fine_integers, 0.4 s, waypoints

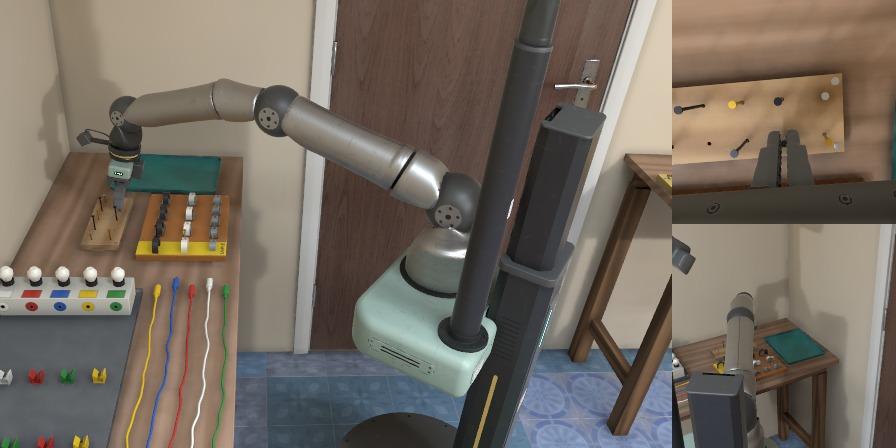R 780 149 43, 14 10 -99, 60 -80 0, 5. Base. Camera -283 1067 866, 40 -75 -53, -85 -52 8
77992,14885,4280,-29190,-9747,-2531,523,0,0,0

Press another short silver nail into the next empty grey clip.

73563,12644,7696,-29078,-9697,-2565,23,-15,-14,2
